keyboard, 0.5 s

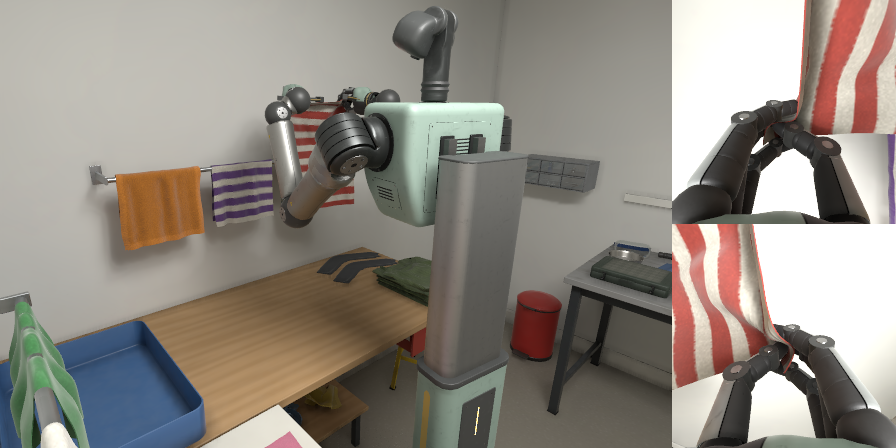R 31 11 1526, -57 -1 82, 7 -100 3, 0, tips 0 -4 144, 23 -9 142, 0 9 149, -23 -12 139. L -156 6 1474, -19 -2 98, -8 100 1, 0, tips 0 -4 141, 23 7 142, 0 -14 151, -23 11 139. Base. Camera 1550, 0 30 95, 100 -1 0

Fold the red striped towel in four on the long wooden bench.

R> d5 f89 w1 k6 e3 l3 L> a1 f88 w23 k7 e2
